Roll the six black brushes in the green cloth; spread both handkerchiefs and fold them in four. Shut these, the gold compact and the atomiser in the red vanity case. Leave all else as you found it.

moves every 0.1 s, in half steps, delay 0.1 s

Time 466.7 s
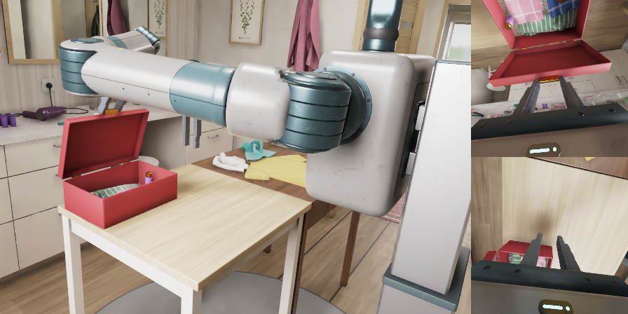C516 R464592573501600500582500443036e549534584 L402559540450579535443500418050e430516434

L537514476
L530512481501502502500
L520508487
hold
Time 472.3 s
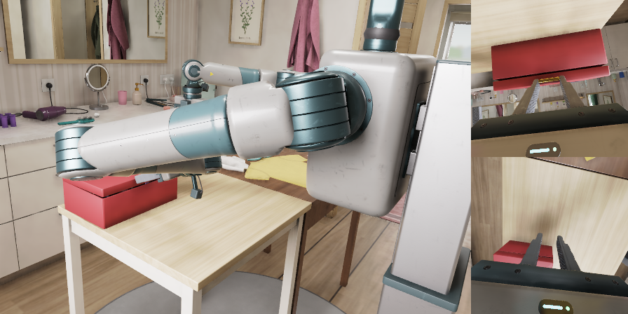C516 R464592573501600500582500443036e548534584 L435604518426544551443500418050e431556421

L504512500
L504512500
L503500501500500500500
hold
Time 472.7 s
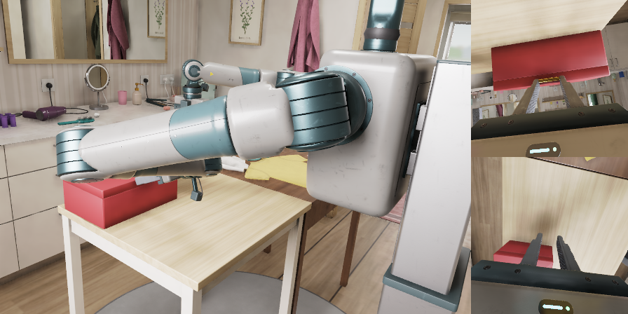C516 R465592573501600500582500443036e548534584 L435605517426543552443500418050e431556421

hold
hold
hold
hold
L503502501499500498500
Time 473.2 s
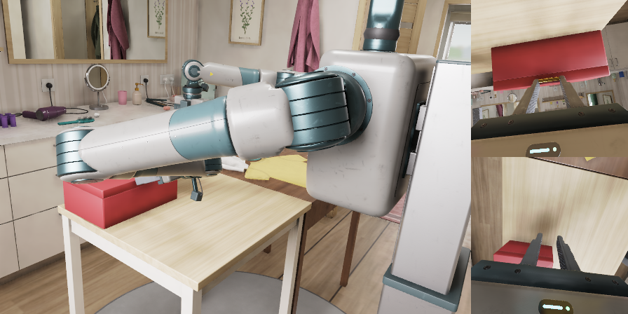C516 R464592573501600500582500443036e548534584 L435605517426543552443500418050e431557421

hold
L503504501
L503506501501502497500
hold
L503508501
L503510501
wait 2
L503506501
L503504501499502498520
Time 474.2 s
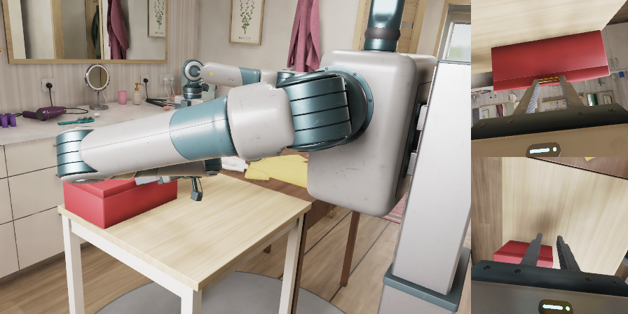C516 R465592573501600500582500443036e548534584 L435605517426543552443500418050e431557421

hold
hold
hold
hold
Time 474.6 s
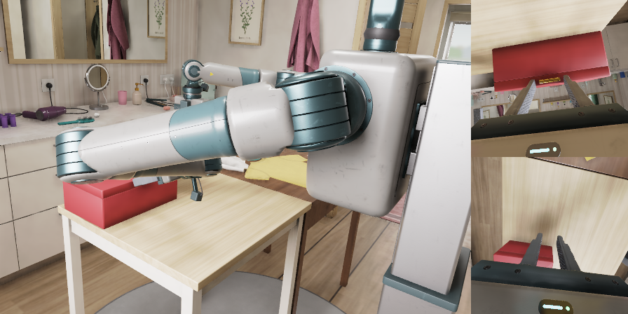C516 R464592573501600500582500443036e548534584 L435605517427544552442500418070e431557421

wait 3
L509496496
L519490488500500500503
L532484479500500500503e499494503
L541476471e497490502
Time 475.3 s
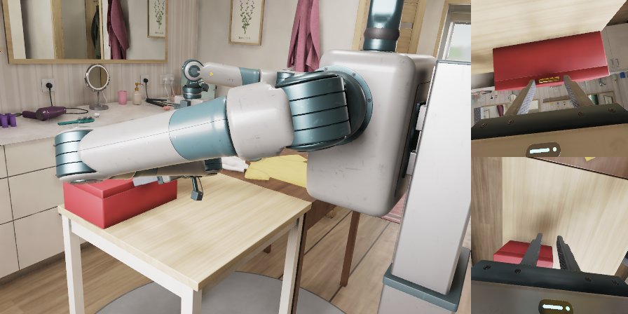C516 R464592573501600500582500443036e548534584 L436604517427544552442500418073e431557421

L544466457498500497500e495484496
L544456443496500493503e490476485
L539446427494498490500e483464473
L537440417492498488503
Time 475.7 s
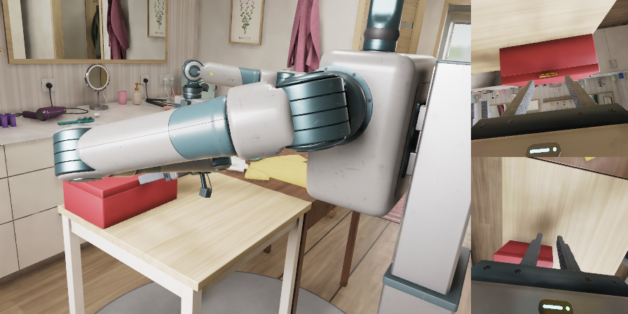C516 R464592574501600500582500443036e548534584 L442599510428546552442500419076e430555420

L535436413491498489500
L533438415490498488500
L524452437
L515472464
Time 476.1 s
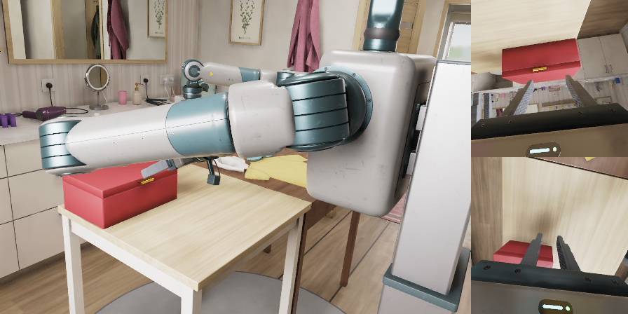C516 R464592573501600500582500443036e548534584 L448589497431553549442501418079e427550414

Le494480499
hold
hold
hold
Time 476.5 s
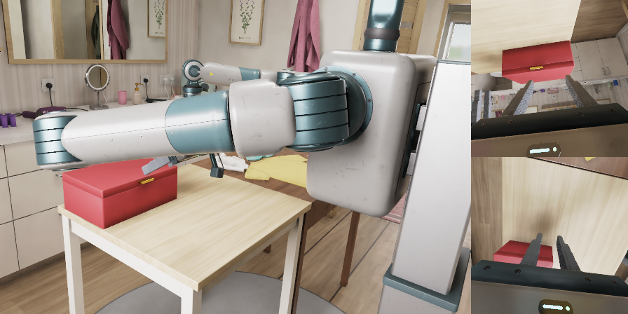C516 R464592573501600500582500443036e548534584 L449585492432555548443500418079e426547412

hold
hold
L501502502
hold
hold
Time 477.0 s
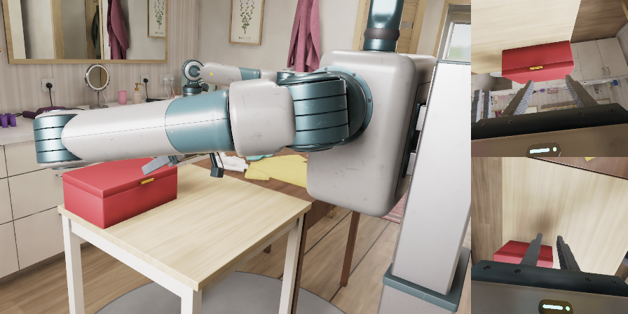C516 R464592573501600500582500443036e548534584 L449585492432555548443500418079e426547413

L503500501499500498500
L503500501
hold
hold
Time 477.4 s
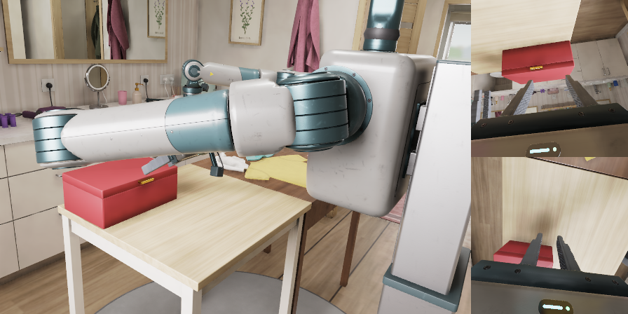C516 R464592573501600500582500443036e548534584 L449585492432556547443500418079e426547412

hold
hold
hold
hold
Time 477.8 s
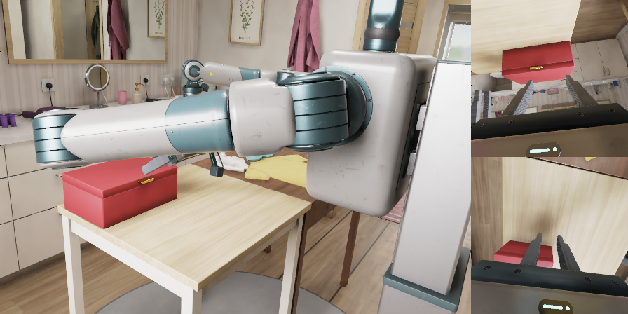C516 R464592573501600500582500443036e548534584 L449585492432556547443500418079e426547412

hold
hold
hold
hold
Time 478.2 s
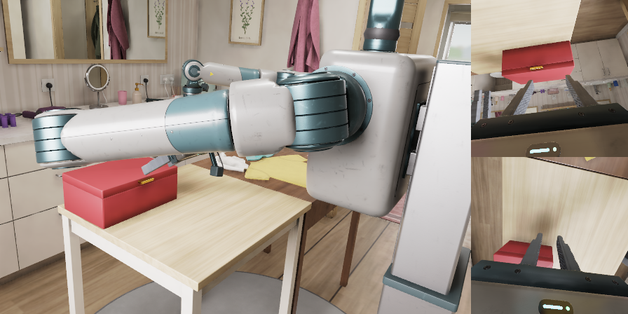C516 R464592573501600500582500443036e548534584 L449585492432556547443500418079e426547412

done
